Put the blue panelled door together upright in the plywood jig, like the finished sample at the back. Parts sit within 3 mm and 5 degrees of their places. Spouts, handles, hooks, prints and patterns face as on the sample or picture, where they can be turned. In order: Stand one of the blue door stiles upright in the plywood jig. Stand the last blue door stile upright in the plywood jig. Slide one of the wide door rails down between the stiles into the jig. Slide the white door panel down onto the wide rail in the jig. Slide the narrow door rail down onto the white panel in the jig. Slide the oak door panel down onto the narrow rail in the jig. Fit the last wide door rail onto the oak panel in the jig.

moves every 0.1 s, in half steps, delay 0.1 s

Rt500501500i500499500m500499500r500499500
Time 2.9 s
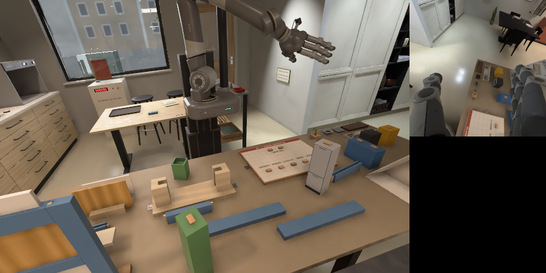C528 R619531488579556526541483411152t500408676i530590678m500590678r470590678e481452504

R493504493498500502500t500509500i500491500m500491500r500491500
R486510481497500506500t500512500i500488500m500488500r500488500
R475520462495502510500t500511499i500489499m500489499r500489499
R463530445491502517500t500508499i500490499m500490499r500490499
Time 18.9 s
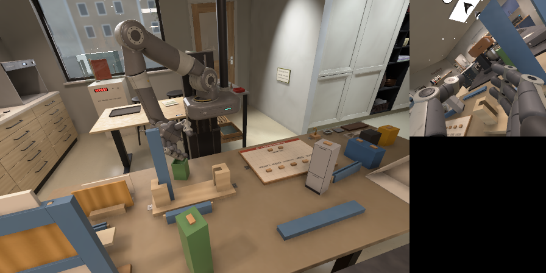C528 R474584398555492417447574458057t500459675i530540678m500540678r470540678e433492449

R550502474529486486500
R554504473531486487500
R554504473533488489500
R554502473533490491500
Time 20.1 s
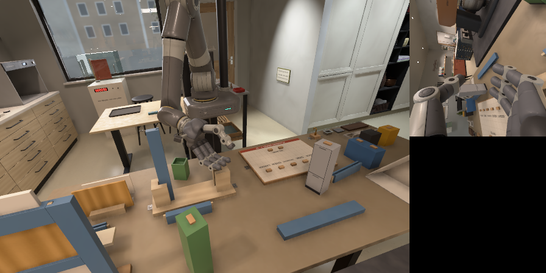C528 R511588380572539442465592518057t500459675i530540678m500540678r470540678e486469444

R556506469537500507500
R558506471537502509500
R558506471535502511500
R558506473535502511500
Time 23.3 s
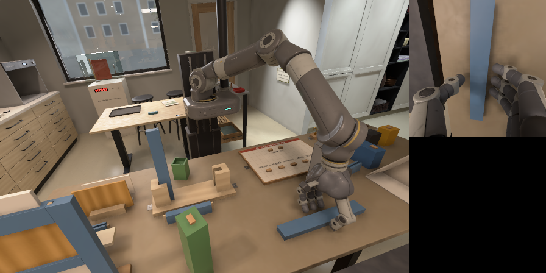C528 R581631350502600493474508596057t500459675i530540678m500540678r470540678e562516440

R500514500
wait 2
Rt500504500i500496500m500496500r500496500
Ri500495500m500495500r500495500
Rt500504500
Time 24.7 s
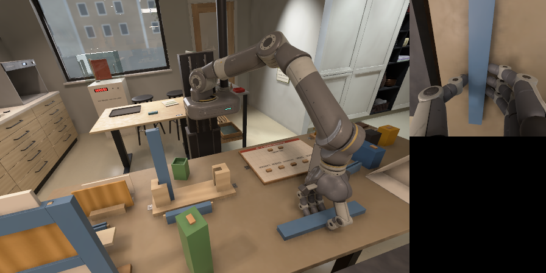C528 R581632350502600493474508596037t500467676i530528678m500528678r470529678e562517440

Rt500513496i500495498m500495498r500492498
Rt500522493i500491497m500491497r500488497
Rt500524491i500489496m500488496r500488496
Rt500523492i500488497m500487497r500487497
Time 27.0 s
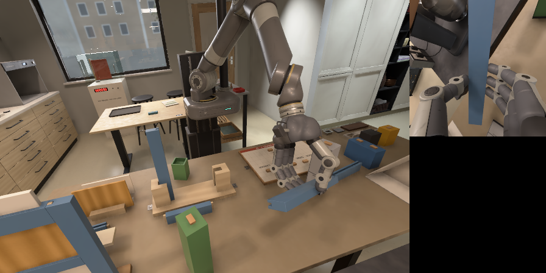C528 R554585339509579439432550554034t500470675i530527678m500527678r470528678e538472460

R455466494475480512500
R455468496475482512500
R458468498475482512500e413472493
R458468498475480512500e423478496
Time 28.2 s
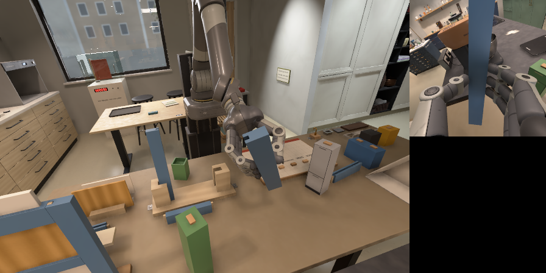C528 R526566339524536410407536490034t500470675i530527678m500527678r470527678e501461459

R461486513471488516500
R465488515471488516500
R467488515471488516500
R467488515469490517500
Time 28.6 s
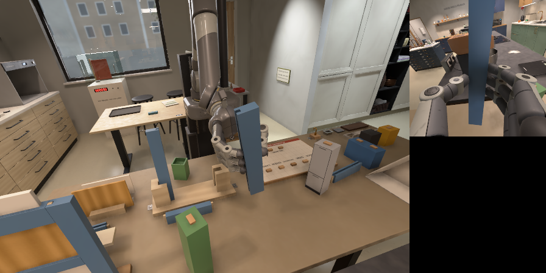C528 R518562343529519406405519474034t500470675i530527678m500527678r470527678e498463455

R471488514471494516500
R477490512473496514500
R485492507479496512500
R488494501485498509500
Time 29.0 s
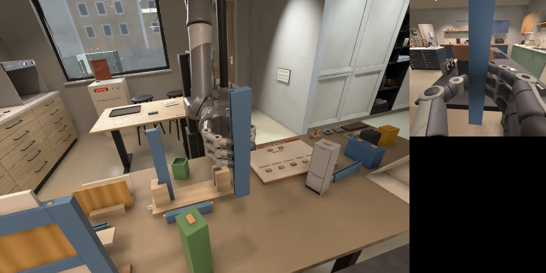C528 R513560345532504405405503468034t500470675i530527678m500527678r470527678e496466449

R494494499490500505500
R498498500
hold
R500500500500500498500
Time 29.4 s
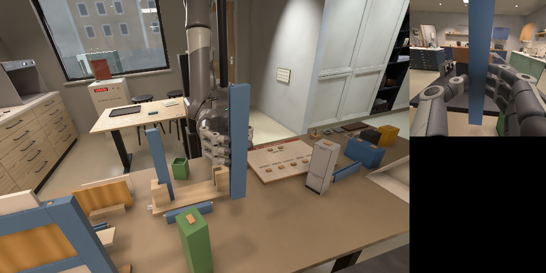C528 R512559345532501405405499468034t500470675i530527678m500527678r470527678e496467447

hold
hold
B494500500
B482500500
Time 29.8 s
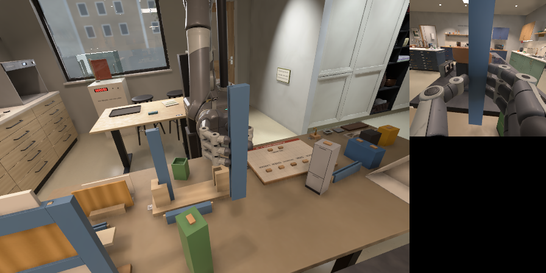C528 R512560345532501405405500468034t500470675i530527678m500527678r470527678e495467448

B468500500
B457500500
R499496506 B448500500
B443500500
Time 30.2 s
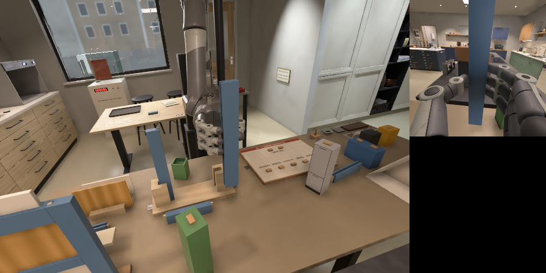C528 R507559363532501405405500468034t500470675i530527678m500527678r470527678e491467465

Rm500487496r500488497 B441500500
B444500499
B451500499
B461500500
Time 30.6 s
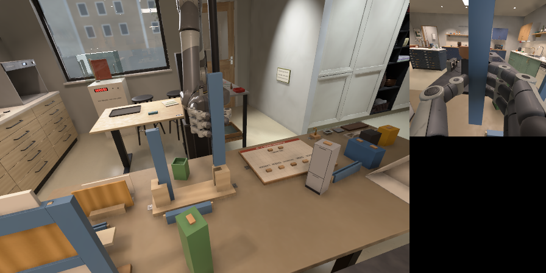C528 R500559388532500405405500468034t500470675i530527678m500527678r470528678e484467489

B473500500
B487500500
hold
hold
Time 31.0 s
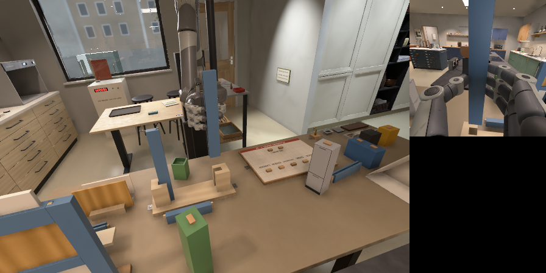C528 R499559395532501405405500468034t500470675i530527678m500527678r470528678e483467496

R502512498 B500500500
R500522502
R500528500
R502528496
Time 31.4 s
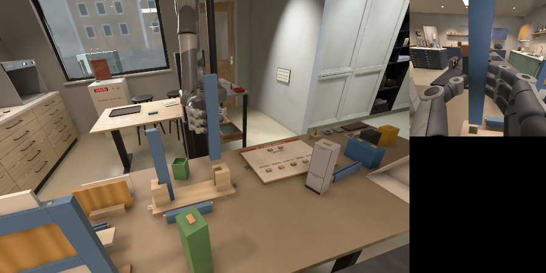C528 R499563394532501405405500468034t500470675i530527678m500527678r470528678e482470492

R502518498
hold
hold
hold
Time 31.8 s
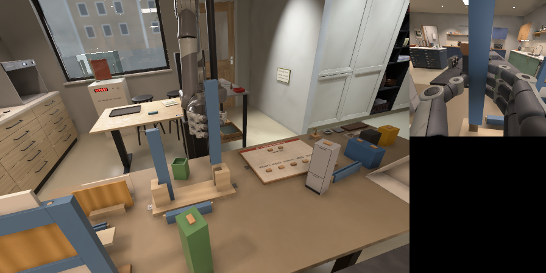C528 R499566394532501405405500468034t500470675i530527678m500527678r470528678e482471490

hold
R498514500
R496528502
R496534500
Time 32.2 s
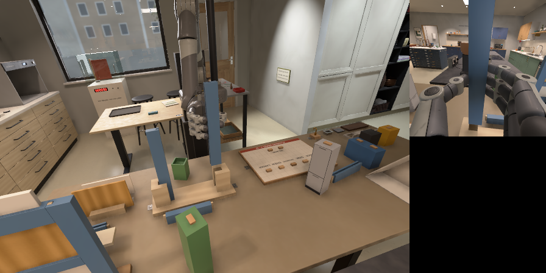C528 R499569394532501405405500468034t500470675i530527678m500527678r470528678e482474487

R498530500500498500500
R500524502
R500522502
R500526500
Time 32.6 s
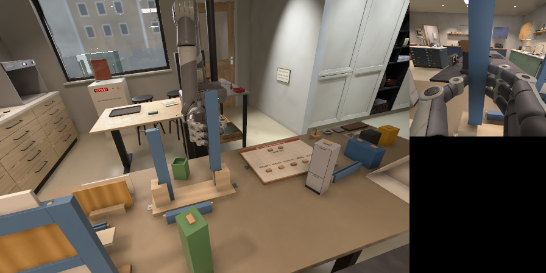C528 R499575394533501405405500467034t500470675i530527678m500527678r470528678e481478482

R500530500
R500546500e499540462
R500558500e498552454
R500560500e492556457
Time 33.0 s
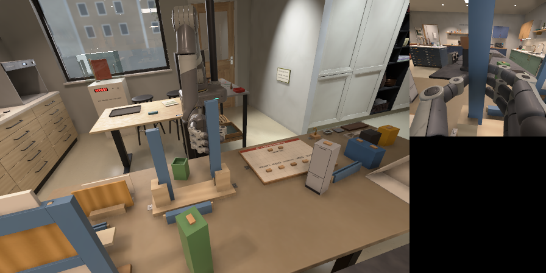C528 R499585394533501405405500467034t500470675i530527678m500527678r470528678e480487474

R500554502e491550463
R500540502e494538472
R502528502e496526482
R502520502
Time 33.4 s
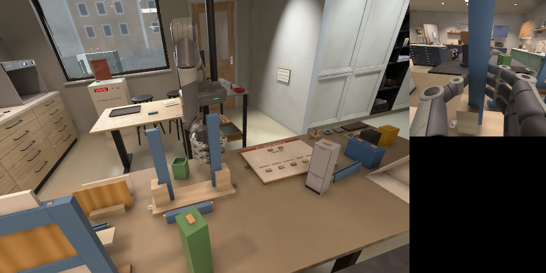C528 R499595394532501405405500468034t500470675i530527678m500527678r470528678e478496467

R502516502
R500510500
hold
hold
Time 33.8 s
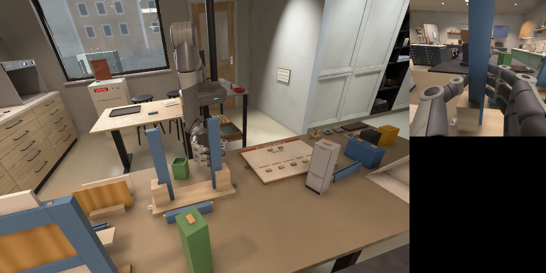C528 R499597394533500405405500467036t500469675i530528678m500528678r470529678e478498466

Rt500517495i500491498m500490497r500491498
Rt500506498i500497499m500496499r500497499
Rt500499500i500501500m500501500r500501500
Rt500498500i500502500m500502500r500502500
Rt500497500i500503500m500503500r500503500
Rt500496500i500504500m500504500r500504500
Rt500494500i500506500m500506500r500506500
Rt500496500
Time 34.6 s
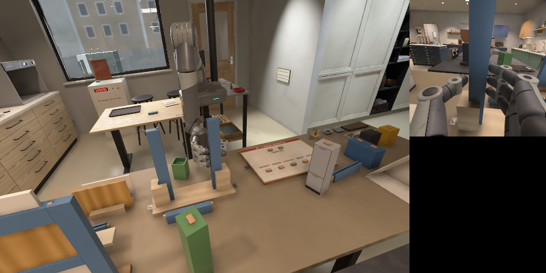C528 R499597394533501405405500467045t500465675i530533678m500533678r470533678e478498466

Ri500503500r500503500
hold
R500500502t500496501i500504500m500504500r500504500
R495498516
R491496533
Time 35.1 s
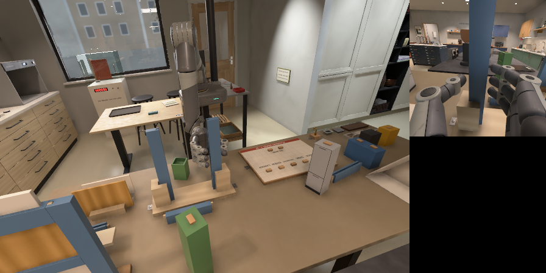C528 R499597395533501405405500467053t500461676i530537678m500537678r470537678e477498466

R490490543t500498500
R490484545t500505500i500496500m500495500r500495500e487486509
R497486536i500495500e495486508
R510492527500496502500i500495500m500495500r500495500
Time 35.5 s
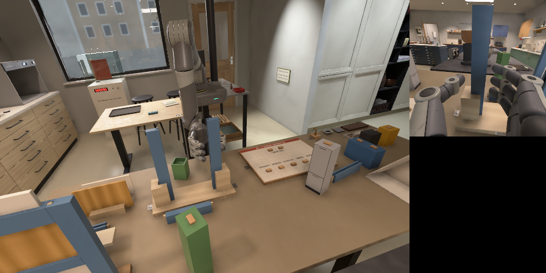C528 R497594404532501405405500468053t500461676i530537678m500537678r470537678e474495468

R530496524499494510500t500505500i500495500m500495500r500495500
R550498524498490518500t500503499i500499500m500498500r500498500
R574502524500486522500t500511497i500495499m500495499r500495499e561480513
R588504525506484526500t500503500i500499500m500498500r500498500e581470527
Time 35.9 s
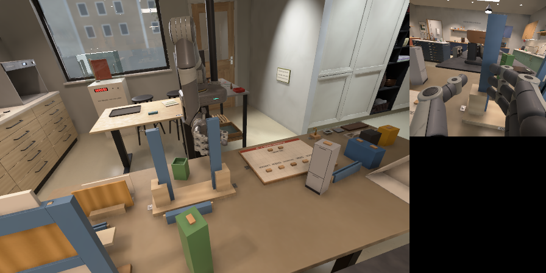C528 R505594410538504407408491462043t500466676i530533678m500532678r470532678e482492470

R592502522510484527500t500508498i500495499m500495499r500495499e586454545
R590500518514484527500t500497501i500500501m500501500r500500501e584446561
R590500516515484529500m500501500r500501500
R592500514515484529500
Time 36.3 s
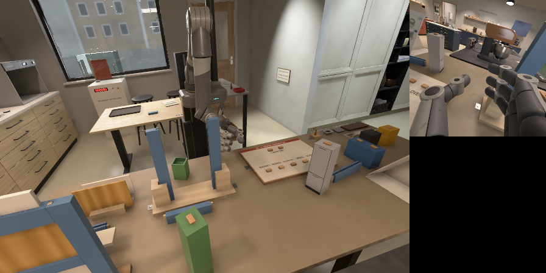C528 R526595414547520414417476450035t500471675i530530678m500529678r470529678e500481482

R593498512515484529500
R593498510515482529500
R591498510515482531500
R589496508513482531500e532468566
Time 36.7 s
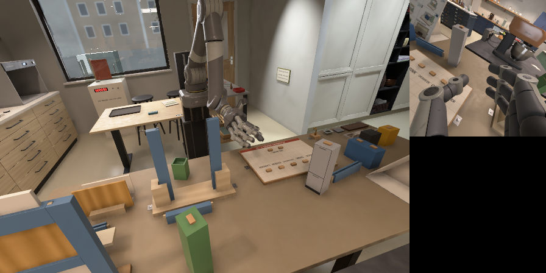C528 R547595417551539423431465436039t500468676i530531679m500530678r470531678e509472497

R589496506511482531500
R589498506511484531500
R587496505511484531500
R587496503509484531500
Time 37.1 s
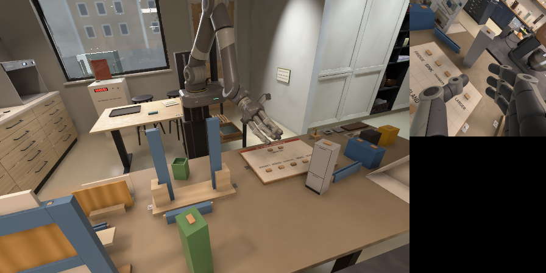C528 R567595419550556434451456425039t500468676i530531679m500530678r470531678e515468507

R585496503507484532500
R583498503507484532500
R580496501507484532500
R578498499505484532500
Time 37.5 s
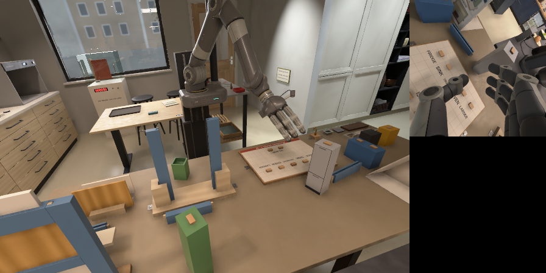C528 R586594419542570443472450418039t500468676i530531679m500530678r470531678e524470512

R576498497505484532500
R576500497505484532500
R572500496505484532500
R570502496505484532500e542544480
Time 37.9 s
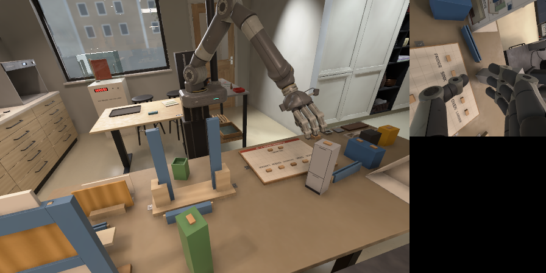C528 R603594419530581450496449414039t500468676i530531679m500530678r470531678e534477512

R570504494505484532500e544552476
R565506490505484532500e550562476
R563510491505484532500e552572473
R561514489505484530500
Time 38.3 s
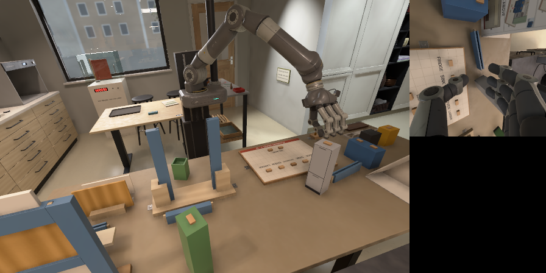C528 R618595417515589457520455413039t500468676i530531679m500530678r470531678e545491506

R553518487504486526500
R545520488504486524500
R539526487504488520500
R536540481501490516500
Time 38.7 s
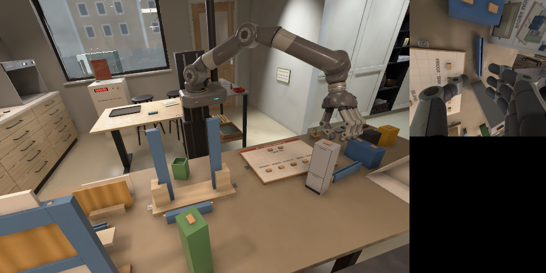C528 R629600415501592461538464415039t500468676i530531679m500530678r470531678e555512500

R528548478499492512500
R516544481
R507530487496498500500
R501512494
